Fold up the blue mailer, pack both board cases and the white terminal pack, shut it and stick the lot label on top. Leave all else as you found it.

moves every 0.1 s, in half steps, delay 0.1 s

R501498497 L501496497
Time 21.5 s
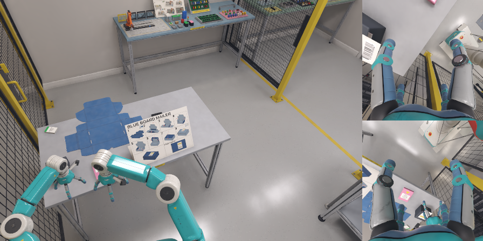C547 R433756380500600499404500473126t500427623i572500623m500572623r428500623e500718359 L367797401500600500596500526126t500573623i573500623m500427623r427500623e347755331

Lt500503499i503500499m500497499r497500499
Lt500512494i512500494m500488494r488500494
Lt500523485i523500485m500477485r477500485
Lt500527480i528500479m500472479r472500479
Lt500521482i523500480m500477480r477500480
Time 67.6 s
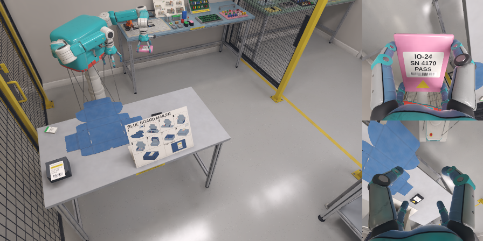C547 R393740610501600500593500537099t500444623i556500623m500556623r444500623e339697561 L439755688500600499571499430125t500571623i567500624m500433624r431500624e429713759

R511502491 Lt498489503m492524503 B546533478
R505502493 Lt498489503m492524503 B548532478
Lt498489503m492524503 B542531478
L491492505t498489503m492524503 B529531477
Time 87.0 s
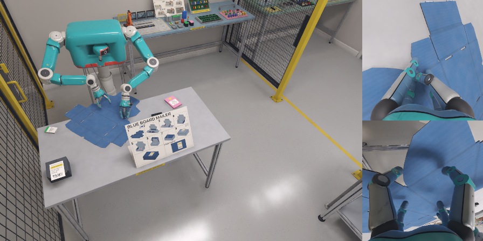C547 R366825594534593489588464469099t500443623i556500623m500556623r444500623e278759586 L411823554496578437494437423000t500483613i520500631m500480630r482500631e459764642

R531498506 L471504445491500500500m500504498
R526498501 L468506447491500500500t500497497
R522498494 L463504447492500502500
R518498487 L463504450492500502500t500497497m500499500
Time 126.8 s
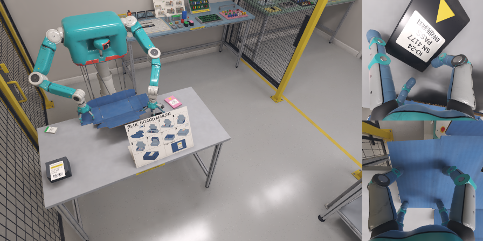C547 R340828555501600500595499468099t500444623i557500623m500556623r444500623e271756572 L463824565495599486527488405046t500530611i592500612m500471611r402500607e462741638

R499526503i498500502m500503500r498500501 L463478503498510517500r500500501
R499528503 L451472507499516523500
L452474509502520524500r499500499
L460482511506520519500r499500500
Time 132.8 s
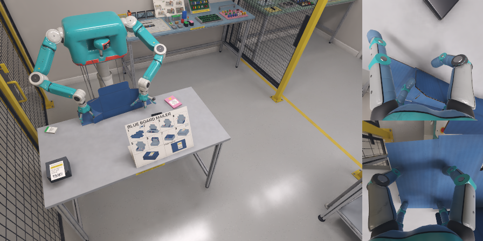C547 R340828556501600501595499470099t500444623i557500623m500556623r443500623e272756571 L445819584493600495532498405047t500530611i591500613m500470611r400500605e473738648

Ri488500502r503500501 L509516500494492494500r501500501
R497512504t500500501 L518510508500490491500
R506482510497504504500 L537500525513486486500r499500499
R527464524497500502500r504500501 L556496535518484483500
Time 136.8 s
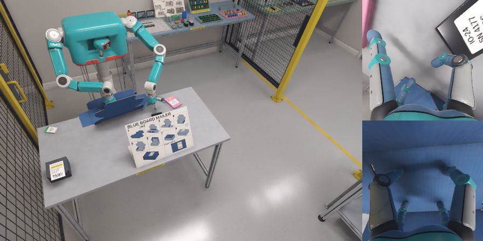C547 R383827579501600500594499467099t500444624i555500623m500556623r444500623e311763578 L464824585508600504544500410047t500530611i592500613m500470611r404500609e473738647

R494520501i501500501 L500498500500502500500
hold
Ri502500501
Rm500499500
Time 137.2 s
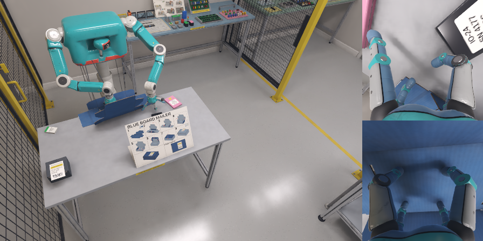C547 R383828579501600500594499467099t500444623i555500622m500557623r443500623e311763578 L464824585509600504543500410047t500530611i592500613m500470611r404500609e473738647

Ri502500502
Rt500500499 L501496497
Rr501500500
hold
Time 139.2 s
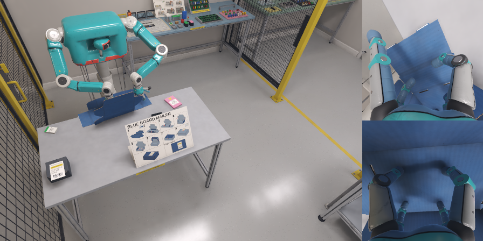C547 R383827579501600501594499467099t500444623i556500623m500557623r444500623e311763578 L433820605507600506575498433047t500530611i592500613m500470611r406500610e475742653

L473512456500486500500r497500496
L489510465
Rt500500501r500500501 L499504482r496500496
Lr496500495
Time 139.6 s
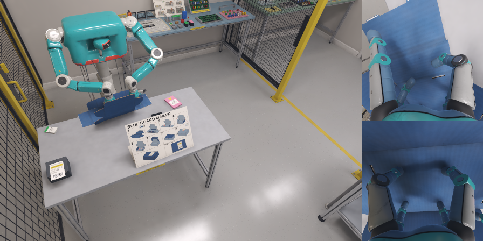C547 R383827579502600501594499467099t500444622i556500623m500557623r444500623e310763578 L426823597506600507583499444047t500530611i592500613m500470611r406500610e467745646

Lr495500495
Lr495500495
Ri506500500 L508482514500504500500r495500494
L519454542500510500500r495500494
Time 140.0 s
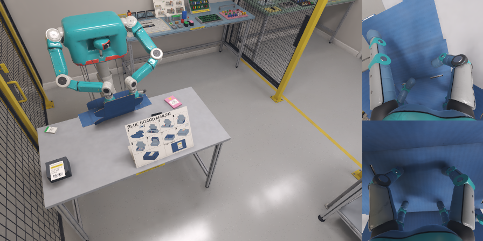C547 R383827579502600500594499467099t500444623i556500623m500557623r444500624e310763578 L426823596506600506582499443047t500530611i592500613m500470611r405500610e466745645

L530428554500516500500r495500494
Rr499500500 L533414546500520500500r495500494
L529424539503524501500r497500497
Rt500500499 L522454543503530501500r499500499
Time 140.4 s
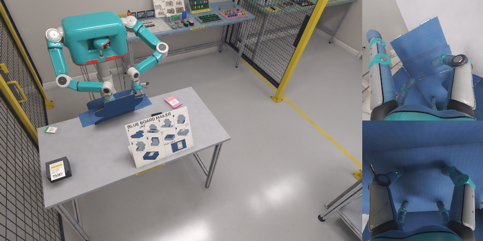C547 R383827579501600500594499467099t500444623i556500623m500557623r444500624e310763578 L432808606507600505574498433047t500530611i592500612m500470611r403500608e477737652

Ri506500500 L513482552503536501500
Rr499500500 L506498559502538499500
L502504568502530499500r499500499
L498508582503518501500
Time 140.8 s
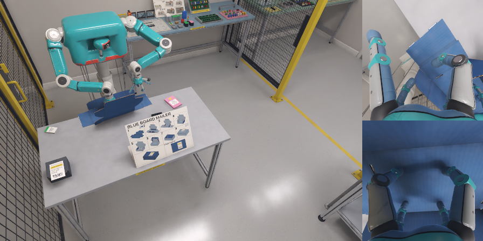C547 R383827579501600500594499467099t500444623i556500623m500557623r444500623e310763578 L435804618509600504555499416047t500530611i592500612m500470611r404500609e483731659

Rt500500501i506500500 L495510592501510502500
L494512600
L497532580e510514547
L500568546e496532525
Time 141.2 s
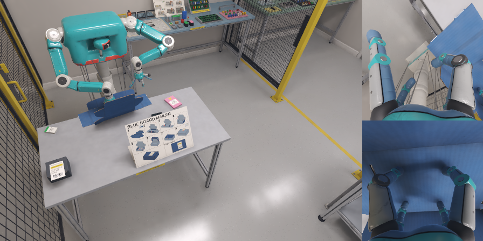C547 R383828579501600500594499467099t500444623i556500623m500557623r444500623e310763578 L434807637508600504549499413047t500530611i592500612m500470611r404500609e488732671

Ri507500500 L505582504
L511572471
L520544445
L524512429
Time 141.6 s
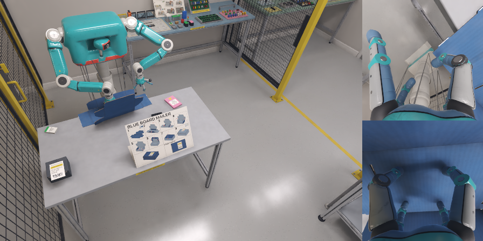C547 R383828579501600501594499467099t500444623i556500623m500557623r444500623e311763578 L436823637508600504549500413047t500530611i592500612m500470611r404500609e486739673

Rr498500500 L516490418r499500499
L493480414
L466484423
L441494439e458516434
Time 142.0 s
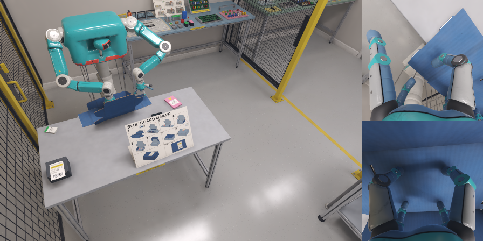C547 R383828579501600501594499467099t500444623i556500623m500557623r444500623e311763578 L437822620508600504549500413047t500530611i592500612m500470611r406500611e482740664

L428502465r497500497
L425508494
L434512514r496500496
Rt500500499 L448512525
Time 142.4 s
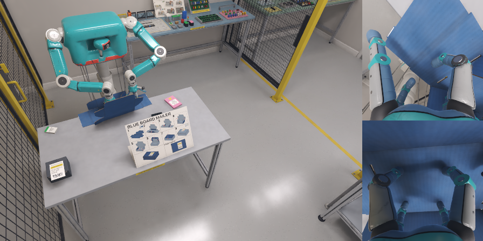C547 R383828579501600501594499467099t500444623i556500623m500557623r444500623e311763578 L422823614508600504549500413047t500530611i592500612m500470611r406500611e473744653

L483496514r496500495
Rr498500501 L531466490r495500495
L561438477
Rt500500501 L560420484r497500496
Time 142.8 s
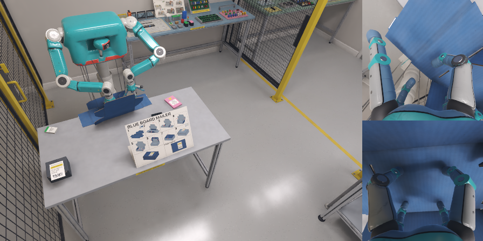C547 R383828579501600501594499467099t500444622i556500623m500557623r444500623e310763578 L422819615508600504550499413047t500530611i592500612m500470611r405500610e473745652

Ri508500501 L538422511500494500500r498500498
L511440544498486501500r499500499
Rr497500500 L486468572497478504500e524492539
Rr497500500 L467494585496472505500e514514541
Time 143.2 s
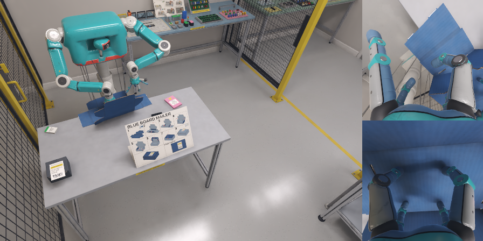C547 R383827579502600501594499467099t500444623i556500624m500557623r444500624e310763578 L428805620507600503555499417047t500530611i592500612m500470611r406500610e481735657

Ri508500500 L457508591496470505500r497500497
Ri508500499 L453512591496470505500
L451522576496468505500
L451538551495466503500r498500498
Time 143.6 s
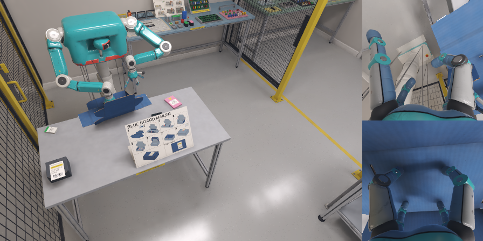C547 R383827579502600501594499467099t500444623i556500624m500557623r444500623e310763578 L419807639503600501572498431047t500530611i592500612m500470611r406500610e483741667

L452554525495466503500
Rr496500500 L453566506493464504500e460566515
L465554487493470504500
L485524474497482502500
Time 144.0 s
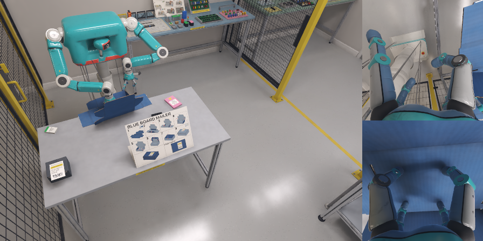C547 R383827579501600500594499467099t500444623i556500623m500557623r444500623e310763578 L408820643501600497588498452047t500530611i592500612m500470611r406500611e476755671

L502498462498492501500
L511484459
Rt500500499 L513480465
L508484477
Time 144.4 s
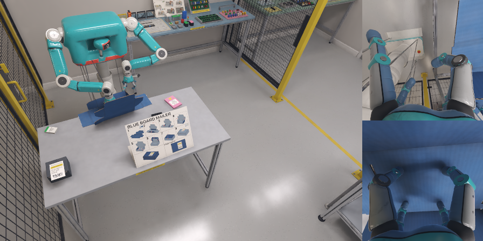C547 R383827579501600500594499467099t500444623i556500623m500557623r444500623e310763578 L409819636500600496590498457047t500530611i592500612m500470611r407500612e473757669

Rr496500499 L504490491
L501496506r495500495
Ri509500499 L505494518
Rt500500501r496500500 L515484526502502499500r495500495
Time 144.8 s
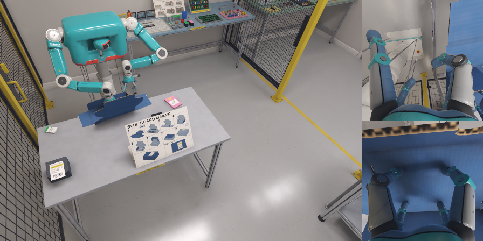C547 R383828579502600501594499467099t500444622i556500623m500557623r444500623e310763578 L410818635500600496590498457047t500530611i592500612m500470611r407500611e474756668

L529464532505508497500r496500496
L545442535507512496500r498500498
Rr496500500 L541444528508512498500e538446511
L521470513
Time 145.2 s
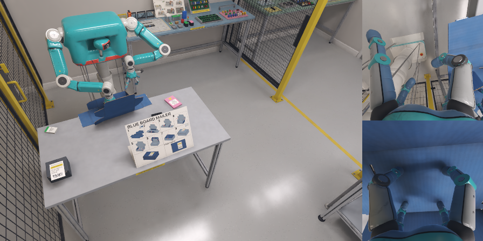C547 R383828579501600501594499467099t500444623i556500623m500557623r443500623e311763578 L417809642502600499587498451047t500530611i592500612m500470611r407500611e480750672

Rr497500500 Lr498500498
Lr498500498
Lr496500496
Rr498500500
Ri509500500m500499500 L503498494500502500500
R495522503 L526494469502510499500
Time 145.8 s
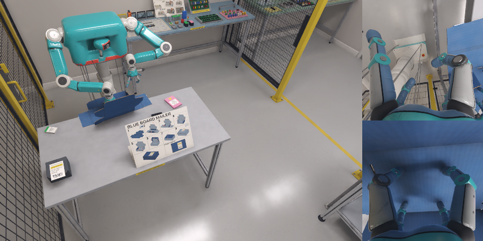C547 R383828579501600501594499467099t500444623i556500623m500557623r443500623e311763578 L418807643502600501586498450047t500530611i592500612m500470611r408500612e482746672

L552490441503520496500
R495524503r499500501 L563488425503524498500
L564488423503524498500
L562488423503524498500
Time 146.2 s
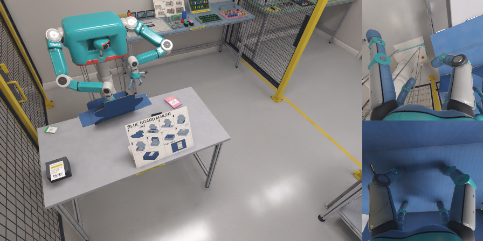C547 R383828579501600501594499467099t500444623i556500623m500556623r443500623e311763578 L427806632504600502580498440047t500530611i592500612m500470611r408500612e485739670

L562486423503524498500
L560488423503524498500e498468469
L559492425503524496500e495472466
L551510435503522496500
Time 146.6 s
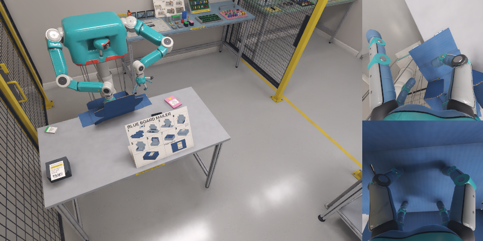C547 R383828579501600500594499467099t500444623i556500623m500556623r443500623e311763578 L440804616506600504568499426047t500530611i592500612m500470611r408500612e486731664

Rr500500501 L541532447503516498500
L524562470502508499500
L505578493
L474566508499492498500
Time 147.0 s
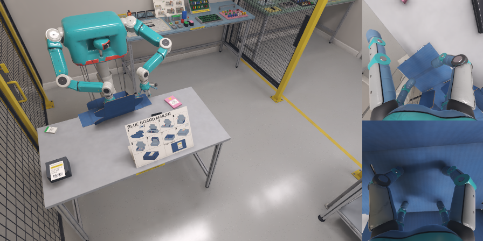C547 R383828579501600500594499467099t500444623i556500623m500556623r443500623e311763578 L449810605508600505559500419047t500530611i592500612m500470611r408500612e483733659

Rr501500500 L450538510497480499500
L431516504497472499500
Rt500500499i508500500 L423504493500468500500
L426504475500466500500
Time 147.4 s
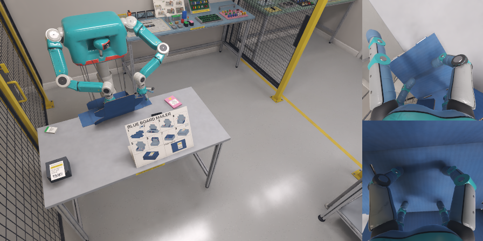C547 R383828579501600500594499467099t500444623i557500623m500556623r443500623e311763578 L440820606508600505568499427047t500530611i592500612m500470611r408500612e478741656

L438510459499468498500r495500496
L465514453499480498500r495500495
Rt500500501i507500501 L487512457498492501500
L499506473r495500495
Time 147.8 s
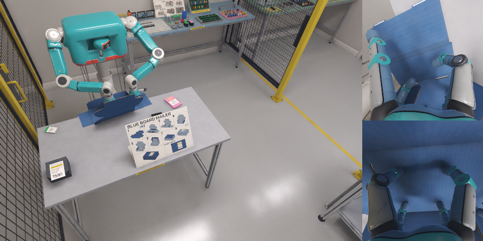C547 R383828579501600501594499467099t500444622i557500623m500556623r444500623e311763578 L427823599507600507582498443047t500530611i592500612m500470611r407500611e468747648

hold
Lr494500494
L502496503
Ri506500500 L507488521500504500500r495500494
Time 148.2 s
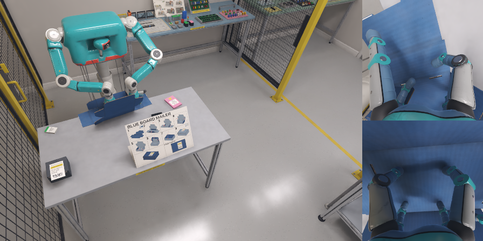C547 R383828579501600501594499467099t500444623i557500623m500556623r444500623e310763578 L427823596506600506582498443047t500530611i592500612m500470611r406500611e466747646

Rr500500501 L513478539500508500500r495500494
L526474545502514499500r495500494
L535476538503518501500
L540476526501520502500r498500498
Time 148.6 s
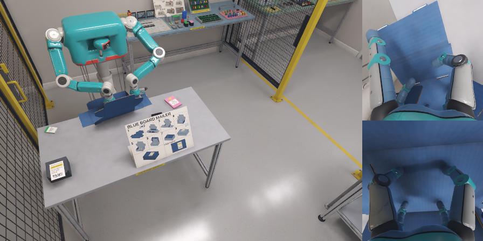C547 R383828579501600501594499467099t500444623i557500623m500556623r444500623e311763578 L429820602507600506579498439047t500530611i592500612m500470611r404500609e472745651

L542476518500518500500r499500499
L538466511502516499500
Ri505500500 L535454505501516502500r499500499
Rr501500501 L538436502499514503500r498500498e530452517
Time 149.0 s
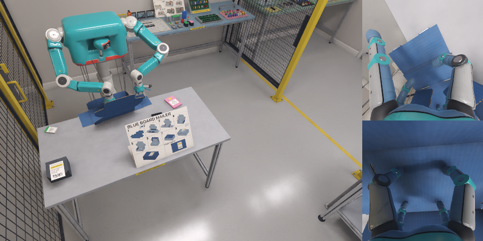C547 R383828579501600501594499467099t500444623i557500623m500556623r444500623e311763578 L438814607508600505570498429047t500530611i592500612m500470611r405500609e479739656

L546428504497514506500i503500497e536442528
L565450509492516514500
L578480516487518519500
Rt500500499 L556496514489514513500i506500495
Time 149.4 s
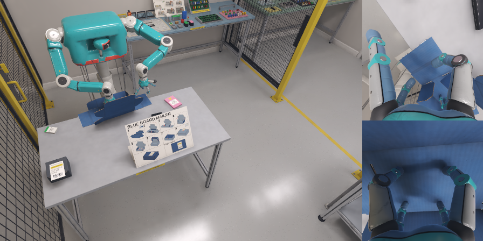C547 R383828579501600501594499467099t500444623i557500623m500556623r444500623e311763578 L448802608503600501561499421047t500530611i592500612m500470611r405500610e487728664

L521498504
Ri505500501r501500501
Ri505500501 L501500497i502500498
R494516506t500500501 L503500501
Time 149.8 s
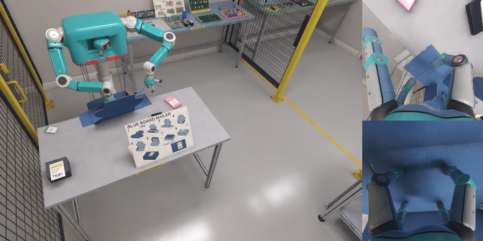C547 R383828579501600500594499467099t500444622i557500623m500556623r443500623e311763578 L455801609497600496556498417047t500530611i596500609m500470611r405500610e490726672

R494482506i504500501 L499500503
R494444506497498504500 L497498504497500499500
R498430505493488499500i499500500 L497496506i502500498
R497446506488478500500i496500500r500500499 L498496508495498498500
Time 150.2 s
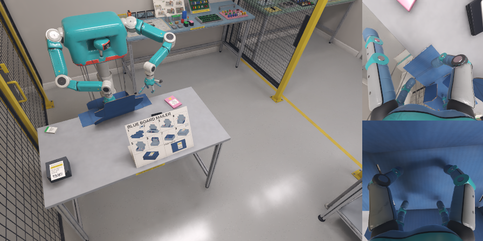C547 R382825579500600500594500467099t500444623i560500624m500556623r444500624e310762577 L455802609497600496556499417047t500530611i595500610m500470611r405500610e490726672

R495464507487472501500 L497498506
R497470506485468502500 L496498505496500497500
R493474508485466502500 L497498504496500497500
R493474508484466500500 L497498506495500498500
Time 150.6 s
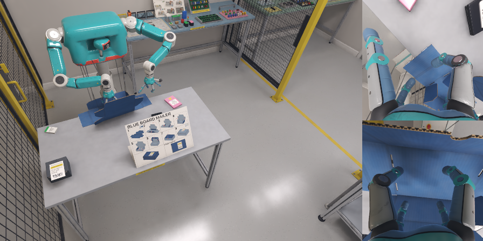C547 R381814581501600491599498487099t500444623i557500624m500556623r444500623e309758573 L454801610499600493557495418047t500530611i594500610m500470611r405500610e490726674

R493474508486468499500 L498496508
R493474508487468501500 L497496506497500499500
R493474508485466502500 L496498505495500498500
R493474508484466500500 L497498506
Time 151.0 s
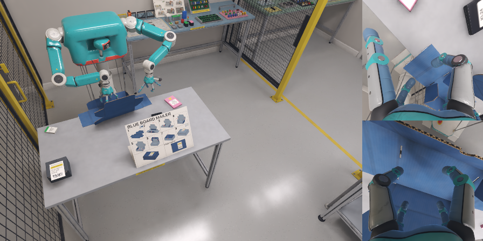C547 R380808582505598481599497512099t500444623i557500624m500556623r444500623e308755570 L454801611499599490557492418047t500530611i594500610m500470611r405500610e491726675

R493474508486468499500 L498498508496500497500
R493476508487468501500 L497496506496500497500
R493476508485468502500 L497498504495500498500
R492476511486470499500 L498498505
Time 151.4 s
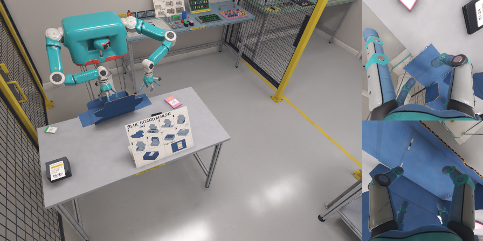C547 R379803583511595472593500536099t500444623i557500624m500556623r444500623e308751567 L453801612501599487557489418047t500530611i594500610m500470611r405500610e491726677

R483486528491480500500 L498496505497500499500
R474496544 L497496506496500497500
R471500551500500500500 L497498506495500498500
R473502550 L497498506
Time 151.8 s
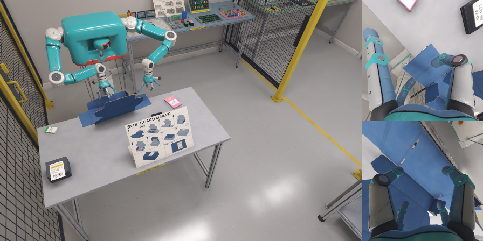C547 R375801588515593467587503550099t500444623i557500624m500556623r444500623e307749566 L453801613502599484556486419047t500530611i594500610m500470611r405500610e491726679

R480510534 L497496506496500497500
R491520517e498508505 L497496506496500497500
R497530504 L498498505495500498500
R498538501 L498498505
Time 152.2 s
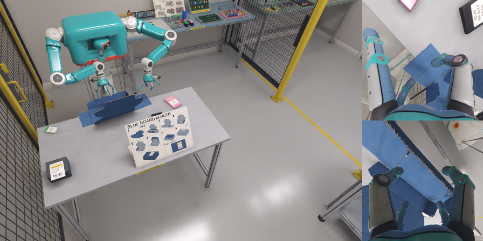C547 R371803595516593467587503549099t500444623i557500624m500556623r444500623e306753568 L453801614503598481556483419047t500530611i594500610m500470611r405500610e492726680

R498542501 L498496505496500497500
R500542500 L496496505496500497500
R507542487 L496498505495500498500
R512544477 L497498506
